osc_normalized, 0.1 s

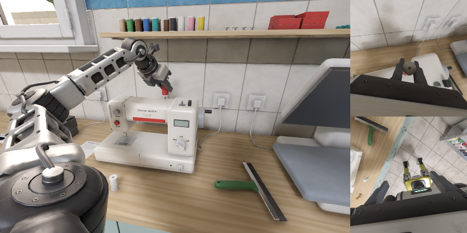R 278 34 463, 0 0 -100, 0 -100 0, 110. L 420 626 311, 67 24 -70, 34 -94 0, 24. Camera 92 77 469, 51 76 -41, 83 -56 0

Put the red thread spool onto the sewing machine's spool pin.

[0.000, 0.000, 0.000, 0.000, 0.000, 0.000, -1.00, -0.001, -0.003, -0.029, 0.000, 0.000, 0.000, 1.00]
